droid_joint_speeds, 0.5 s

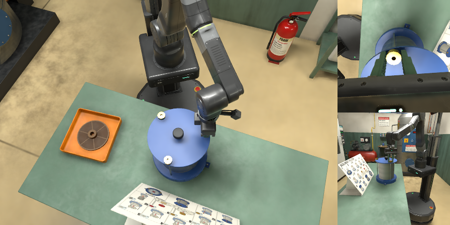R joints -13 31 84 0 65 117, 546 47 242, 0 0 -100, 97 -24 0, 29. Torso joints 466. Base. Camera 917 -111 1170, -45 4 -89, 20 98 -6

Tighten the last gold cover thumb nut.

[0.00, 0.00, 0.00, -0.01, 0.00, 1.58, 0.63, 0.000, 0.000, 0.000, 0.000]
